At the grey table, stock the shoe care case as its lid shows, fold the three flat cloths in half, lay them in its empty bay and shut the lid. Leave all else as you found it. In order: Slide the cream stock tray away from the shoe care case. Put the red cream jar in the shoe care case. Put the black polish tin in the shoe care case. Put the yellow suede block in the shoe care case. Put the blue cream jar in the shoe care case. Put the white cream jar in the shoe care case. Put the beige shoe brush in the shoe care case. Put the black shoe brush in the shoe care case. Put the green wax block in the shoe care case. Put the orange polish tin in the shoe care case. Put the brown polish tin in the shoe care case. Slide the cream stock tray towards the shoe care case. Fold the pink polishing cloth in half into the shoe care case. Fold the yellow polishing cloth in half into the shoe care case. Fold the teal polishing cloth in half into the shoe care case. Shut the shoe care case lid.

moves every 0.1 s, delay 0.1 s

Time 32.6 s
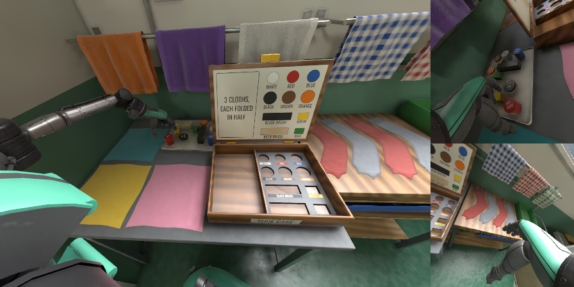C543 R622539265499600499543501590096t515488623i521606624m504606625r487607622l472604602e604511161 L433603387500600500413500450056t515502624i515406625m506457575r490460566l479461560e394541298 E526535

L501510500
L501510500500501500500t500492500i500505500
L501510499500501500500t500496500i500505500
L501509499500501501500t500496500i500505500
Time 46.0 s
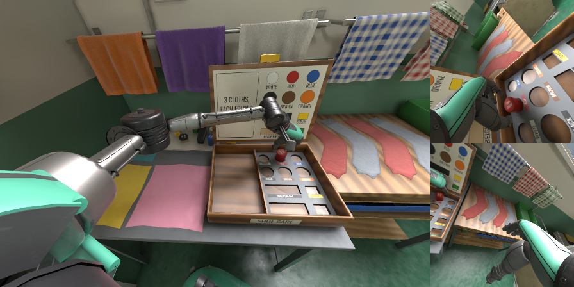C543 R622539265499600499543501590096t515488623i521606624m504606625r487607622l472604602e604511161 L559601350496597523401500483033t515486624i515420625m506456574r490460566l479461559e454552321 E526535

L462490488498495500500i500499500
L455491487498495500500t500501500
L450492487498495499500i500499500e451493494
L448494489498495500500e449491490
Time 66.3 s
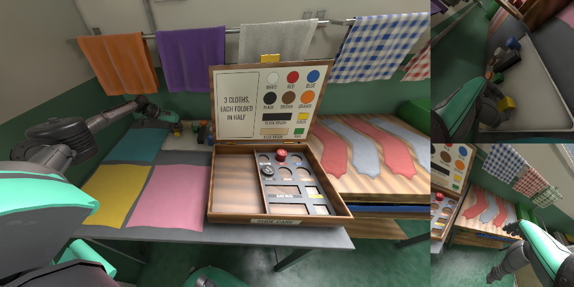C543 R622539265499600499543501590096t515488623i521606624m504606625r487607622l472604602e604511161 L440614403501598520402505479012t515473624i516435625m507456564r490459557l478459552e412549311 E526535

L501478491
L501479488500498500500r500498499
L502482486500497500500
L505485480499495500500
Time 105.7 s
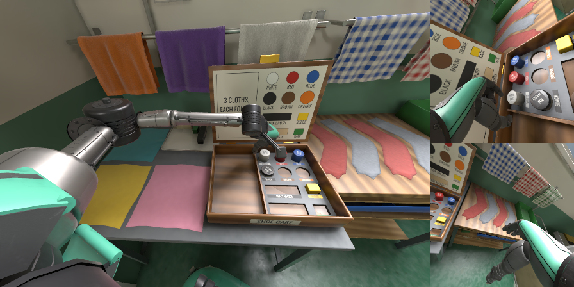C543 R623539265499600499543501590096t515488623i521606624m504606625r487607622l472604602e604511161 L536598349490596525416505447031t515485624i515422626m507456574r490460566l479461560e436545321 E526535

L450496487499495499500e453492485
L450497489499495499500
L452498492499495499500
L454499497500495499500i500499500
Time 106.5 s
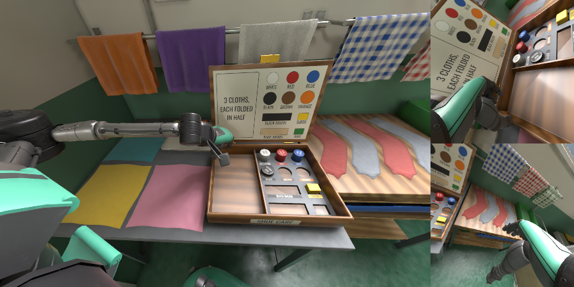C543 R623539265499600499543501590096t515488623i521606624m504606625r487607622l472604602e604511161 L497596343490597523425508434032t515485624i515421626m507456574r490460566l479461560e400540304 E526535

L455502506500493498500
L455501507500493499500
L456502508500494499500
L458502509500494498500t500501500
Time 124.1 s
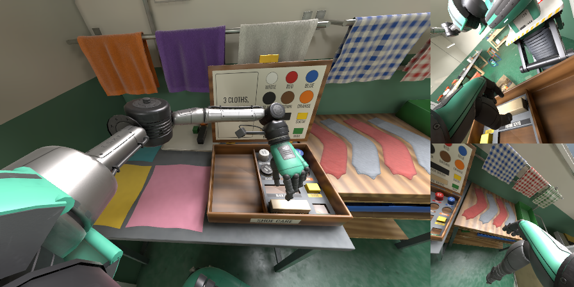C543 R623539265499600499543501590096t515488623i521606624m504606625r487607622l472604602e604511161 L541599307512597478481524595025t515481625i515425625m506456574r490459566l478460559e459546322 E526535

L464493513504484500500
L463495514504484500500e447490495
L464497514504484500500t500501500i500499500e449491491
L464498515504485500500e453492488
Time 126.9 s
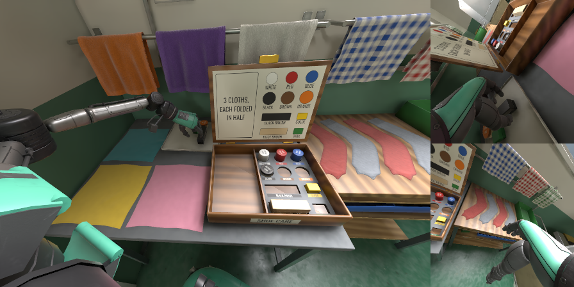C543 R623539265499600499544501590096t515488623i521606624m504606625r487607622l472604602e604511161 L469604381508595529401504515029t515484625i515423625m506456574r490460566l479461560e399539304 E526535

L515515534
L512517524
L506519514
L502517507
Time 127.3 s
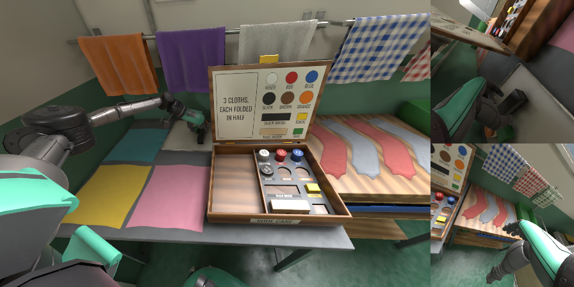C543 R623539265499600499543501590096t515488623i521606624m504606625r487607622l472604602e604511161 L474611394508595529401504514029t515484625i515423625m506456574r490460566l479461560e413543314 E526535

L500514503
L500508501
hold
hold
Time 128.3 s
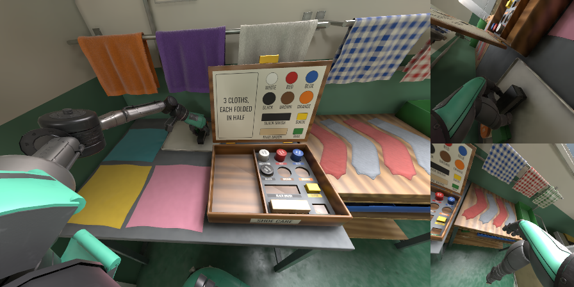C543 R623539265499600499543501590096t515488623i521606624m504606625r487607622l472604602e604511161 L475615396508595530401504513022t515479624i515427625m506456573r490460565l479461559e417547315 E526535

Lt500503500i500498500m500500501r500500501l500500501
Lt500502500
Lt500499500i500501500m500500501
Lt500496500
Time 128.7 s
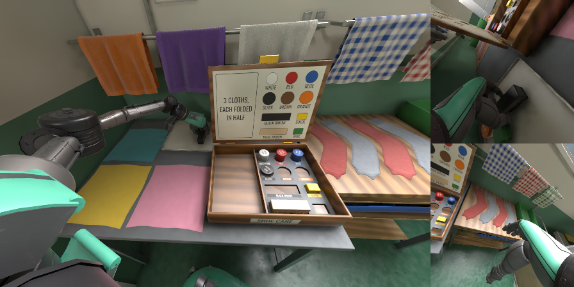C543 R623539265499600499543501590096t515488623i521606624m504606625r487607622l472604602e604511161 L475615396507595530401504513023t515479624i516427625m506456574r490460566l478461560e417546315 E526535

Lt500495500
Lt500496500i500503500
Lt500496500
Lt500497499i500502500
Lt501489497i501510498m500500498r500500498l501500498
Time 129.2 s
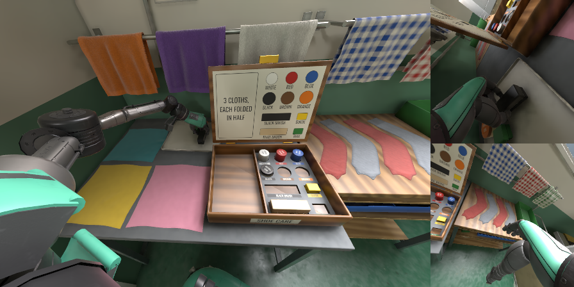C543 R623539265499600499543501590096t515488623i521606624m504606625r487607622l472604602e604511161 L475615396508595530401504513016t515474625i516430625m506457574r490460566l478461560e417546315 E526535

Lt501481495i502518495m500500497r500500497
Lt502479494i503521494m500500497l501500497
Lt502479493i503522493m500500497r500500497
Lm500500497r500500497l501500498
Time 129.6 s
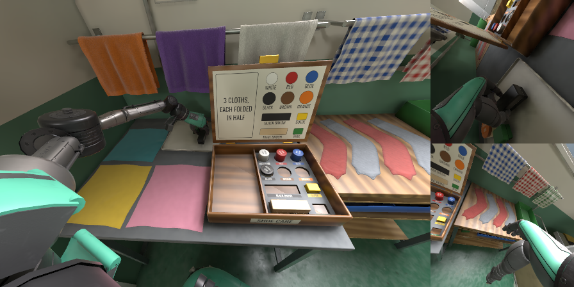C543 R623539265499600499543501590096t515488623i521606624m504606625r487607622l472604602e604511161 L475615396508595530401504513013t515472624i516431625m506457571r490460563l479461557e417546315 E526535

Lm500500497l500500498
Li502522493m500500497r500500497l500500498
hold
Lt502479494m500500497r500499497l500499498
L500498499
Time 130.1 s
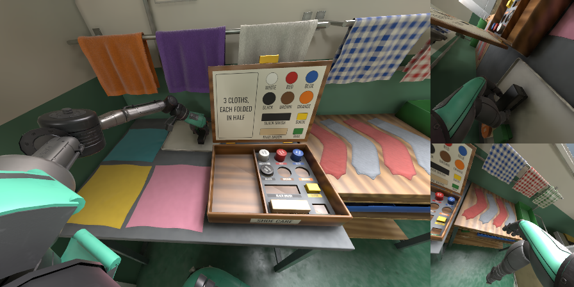C543 R623539265499600499543501590096t515488623i521606624m504606625r487607622l472604602e604511161 L475615396507595530401504513013t515472624i516431625m506456567r490460560l479460554e417546315 E526535

L500494499m500500497r500499498l500499498
L499489498
L498484494
L497480489m500499499r499499499l500499499
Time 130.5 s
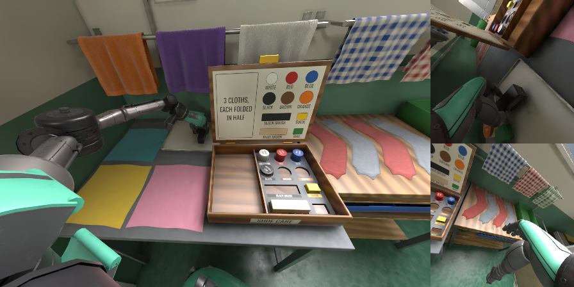C543 R623539265499600499543501590096t515488623i521606624m504606625r487607622l472604602e604511161 L475613396507595530401504513013t515472624i515431625m506456564r490459557l478459552e416545315 E526535

L495479483500501500500
L492480477500502500500e475487485
L488482469500502500500m500499500r500498499e470487480
L486483462500503500500
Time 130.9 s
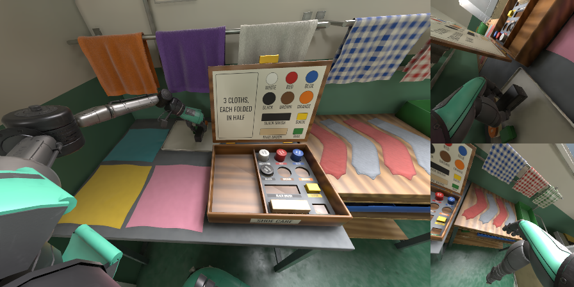C543 R623539265499600499543501590096t515488623i521606624m504606625r487607622l472604602e604511161 L473605389508595531401503515014t515472624i515431625m506456563r490458557l478458551e407541310 E526535

L488485459499504500500
L492487458499506500500
L496488457499508500500
L500489457499511500500
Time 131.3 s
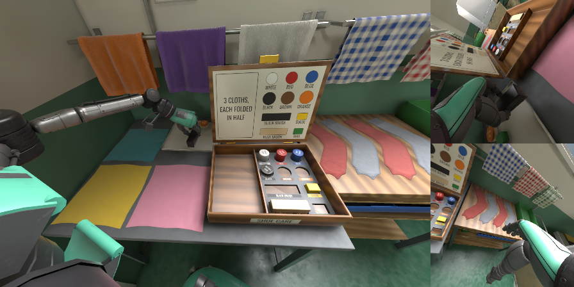C543 R623539265499600499543501590096t515488623i521606624m504606625r487607622l472604602e604511161 L468598372509595530402503520014t515472624i515431625m506455563r490457556l478458551e395538299 E526535

L502489456499512500500
L504491456499512500500
L505493460500511500500
L507495465500512500500
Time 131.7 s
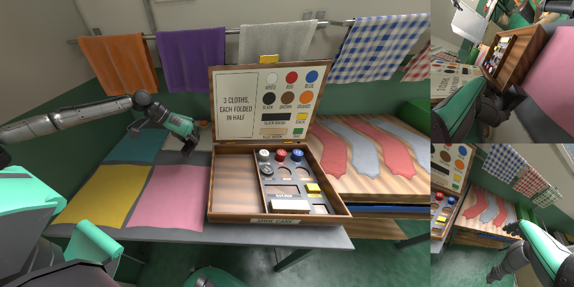C543 R623539265499600499543501590096t515488623i521606624m504606625r487607622l472604602e604511161 L469594354514595528406503535014t515472624i515431625m506455563r490457556l478458551e387536290 E526535

L509497472499513500500
L513499478499515500500
L518500481499516500500
L524500482499516500500
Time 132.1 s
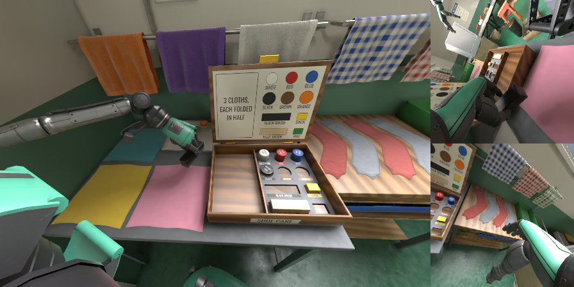C543 R623539265499600499543501590096t515488623i521606624m504606625r487607622l472604602e604511161 L473592341519595525415503552014t515472624i515431625m506455563r490457556l478458551e386536288 E526535

L529499484499516500500
L533499485500517500500
L537500486500517500500e523499528
L539500486500516500500
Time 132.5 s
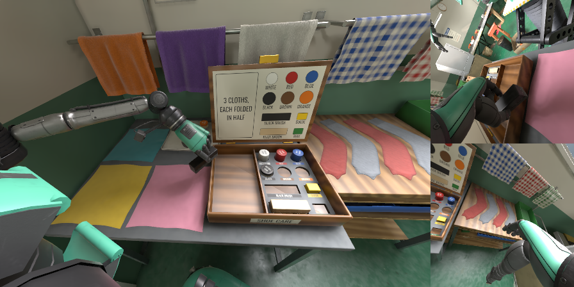C543 R623539265499600499543501590096t515488623i521606624m504606625r487607622l472604602e604511161 L485592334524595520430503571014t515472624i515431625m506455563r490457556l478458551e393537297 E526535

L541499487500516500500
L541500487500516500500
L541500488500516499500
L540500489500516499500e542500525
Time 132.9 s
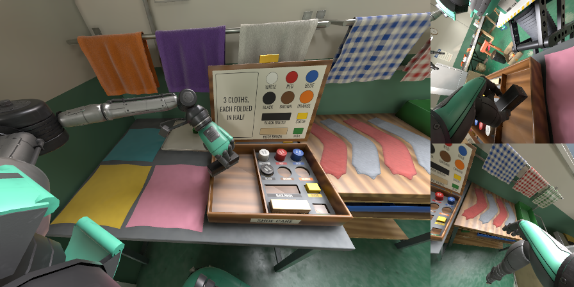C543 R623539265499600499543501590096t515488623i521606624m504606625r487607622l472604602e604511161 L502592328528595513449503586014t515472624i515431625m506455563r490457556l478458551e406537309 E526535

L541500490500515500500
L541500490500515500500
L544502490500514500500
L546504490500514500500e552503513
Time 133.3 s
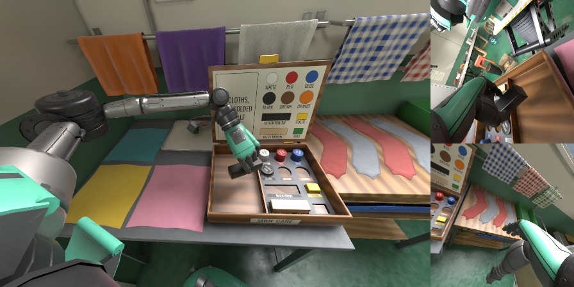C543 R623539265499600499544501590096t515488623i521606624m504606625r487607622l472604602e604511161 L520593323530595506470503595014t515472624i515431625m506455563r490457556l478458551e425538319 E526535

L546505491500513499500t501479493e554503509
L544506492500513499500e555504505
L538508492500514500500
L530510494501513500500
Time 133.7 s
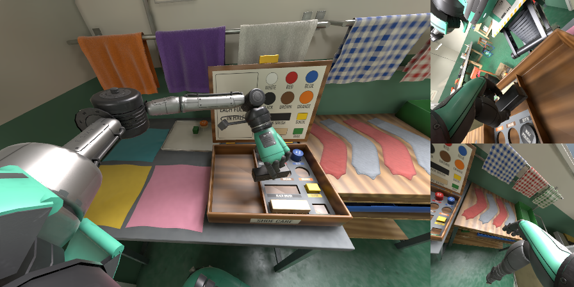C543 R623539265499600499544501590096t515488623i521606624m504606625r487607622l472604602e604511161 L540595320531595499490504599014t515472624i515431625m506455563r490457556l478458551e448540323 E526535

L521511497501509499500
L513514498500505499500
L508519498
L506522499
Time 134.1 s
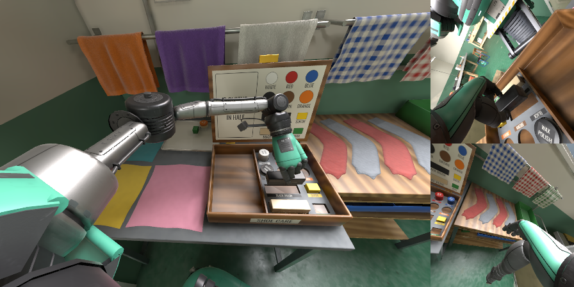C543 R622539265499600499543501590096t515488623i521606624m504606625r487607622l472604602e604511161 L549600318530595495504504600014t515472624i515431625m506455563r490457556l478458551e462543322 E526535

L503520500
L501515500e503503499
L500508500e502499500
Le501499500
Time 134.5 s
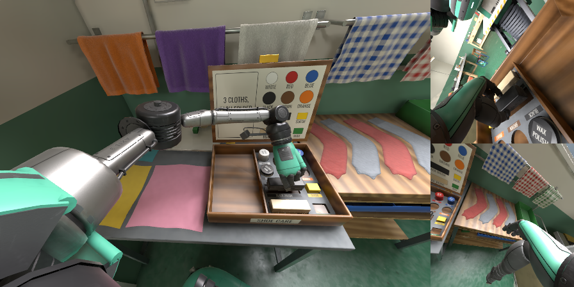C543 R623539265499600499543501590096t515488623i521606624m504606625r487607622l472604602e604511161 L551609317530595495505504600014t515472624i515431625m506455563r490457556l478458551e465547320 E526535

L500500500501500500500
hold
hold
hold
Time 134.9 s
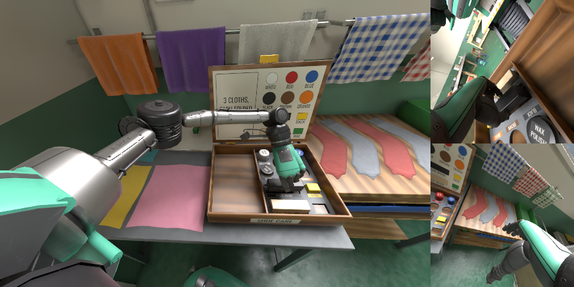C543 R623539265499600499543501590096t515488623i521606624m504606625r487607622l472604602e604511161 L551610318530595496505503600014t515472624i515431625m506455563r490457556l478458551e465547320 E526535

L499500500
L498502500500501500500
L499504500
L500504499
L500504499
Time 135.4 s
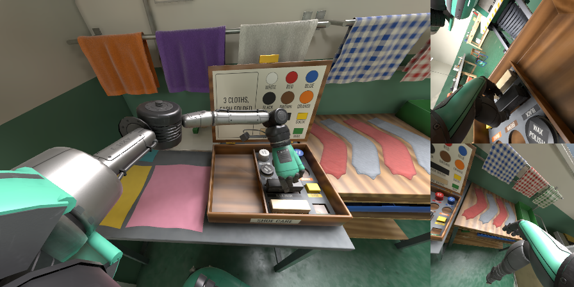C543 R623539265499600499543501590096t515488623i521606624m504606625r487607622l472604602e604511161 L551611318530595495506503600014t515472624i515431625m506455563r490457556l478458551e465547320 E526535

L499504500
L499505500
L500505500
L500504500
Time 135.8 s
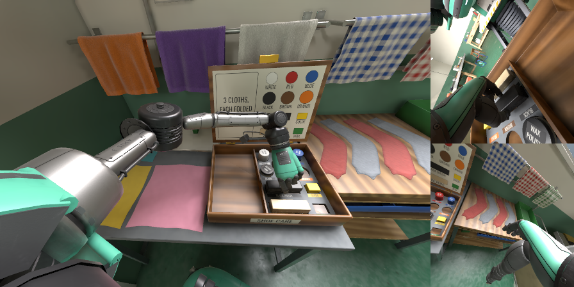C543 R623539265499600499543501590096t515488623i521606624m504606625r487607622l472604602e604511161 L551613317530595495506503600014t515472624i515431625m506455563r490457556l478458551e465549320 E526535

L500504500
L500504500
L500499500
hold
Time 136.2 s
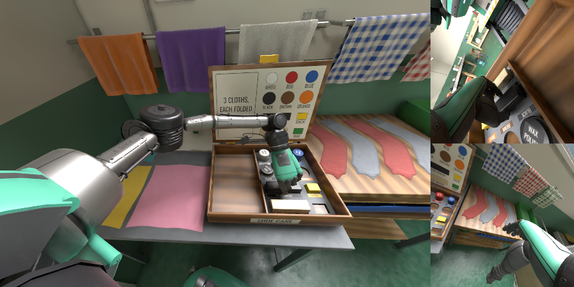C543 R623539265499600499543501590096t515488623i521606624m504606625r487607622l472604602e604511161 L551614318530595495506503600014t515472624i515431625m506455563r490457556l478458551e466549320 E526535

L500500500
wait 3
Lt502482495i503519494
Lt501493498i501508498
Lt500501500i500499500
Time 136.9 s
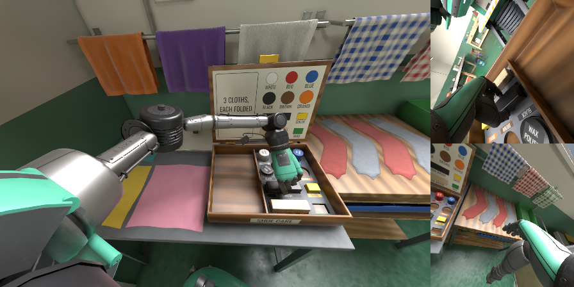C543 R623539265499600499543501590096t515488623i521606624m504606625r487607622l472604602e604511161 L551614317530595495506503600014t515472624i515431625m506455563r490457556l478458551e466549320 E526535

Lt500501500
Lt500501500i500498500
Lt500502500i500498500
Lt500505500i500496500m500500501
Lt500507500i500495500m500501505r500501502l500500503
Lt500505500i500497500m500502507r500502506l501502505
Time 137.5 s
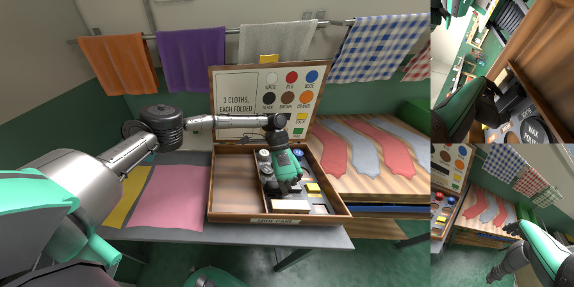C543 R623539265499600499543501590096t515488623i521606624m504606625r487607622l472604602e604511161 L551614317530595495506503600021t514477624i515427625m506455563r490457556l478458551e466549320 E526535

Li500500501m500502508r500502504l500501503
Li500501500m500500506r500502506l501502505
Li500501500m500500504r500501505
hold
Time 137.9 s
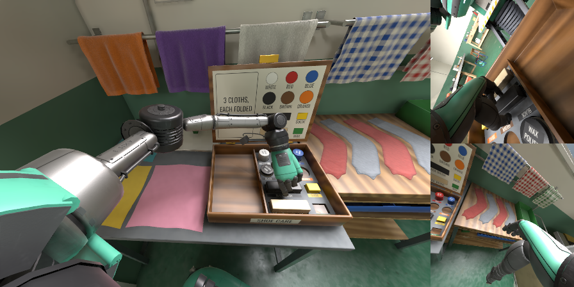C543 R623539265499600499543501590096t515488623i521606624m504606625r487607622l472604602e604511161 L551614317530595495506503600025t514481624i515425625m506457572r490460562l478460557e466549320 E526535

Lt501500500l500500502
Lm500500501r500500501
Lr500500501
L500495500
L500489500
L499482500
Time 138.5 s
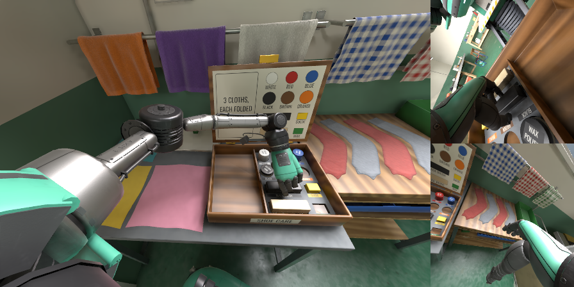C543 R623539265499600499543501590096t515488623i521606624m504606625r487607622l472604602e604511161 L551613317530595495506503600025t515481624i515425625m506457574r490460566l478461560e466549320 E526535

L498477500
L497478500500496500500
L494483501500492499500
L488487502500488499500e472491505
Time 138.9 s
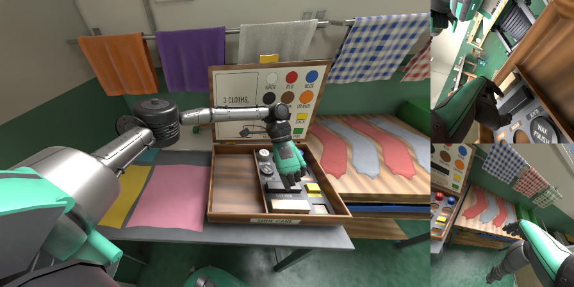C543 R623539265499600499543501590096t515488623i521606624m504606625r487607622l472604602e604511161 L550605318530595496503503600025t515481624i515425625m506457574r490460566l478461560e463546321 E526535

L481488504500485498500e463491505
L474490506500484498500e455493502
L468491507500484498500e452494499
L464491508500484498500e449495495
